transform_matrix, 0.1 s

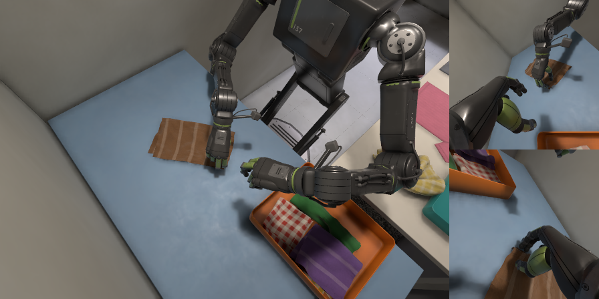R 474 48 32, 2 1 -100, 75 66 3, 26, tips 15 26 125, 24 67 125, 6 67 126, -10 41 62, -21 39 58. L 487 216 201, 4 -13 -99, -34 93 -14, 63, tips 15 -8 124, 23 -86 125, 7 -86 125, -10 -40 66, -21 -39 60. Base. Camera 745 315 830, -34 -32 -88, -76 65 5
right matrix: -0.659 0.752 0.024 0.474 0.752 0.659 0.015 0.048 -0.005 0.028 -1.000 0.032; gripper: 0.026; thumb: 0.015 0.026 0.125; index: 0.024 0.067 0.125; middle: 0.006 0.067 0.126; ring: -0.010 0.041 0.062; little: -0.021 0.039 0.058
left matrix: -0.940 -0.337 0.043 0.487 -0.340 0.932 -0.128 0.216 0.003 -0.135 -0.991 0.201; gripper: 0.063; thumb: 0.015 -0.008 0.124; index: 0.023 -0.086 0.125; middle: 0.007 -0.086 0.125; ring: -0.010 -0.040 0.066; little: -0.021 -0.039 0.060
base: 0.000 0.000 0.000

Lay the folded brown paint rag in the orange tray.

right matrix: -0.659 0.752 0.025 0.477 0.752 0.659 0.016 0.052 -0.005 0.029 -1.000 0.032; gripper: 0.033; thumb: 0.015 0.023 0.125; index: 0.024 0.070 0.125; middle: 0.006 0.070 0.126; ring: -0.010 0.041 0.064; little: -0.021 0.039 0.059
left thumb: 0.015 -0.007 0.124; ring: -0.010 -0.040 0.067; little: -0.021 -0.039 0.059
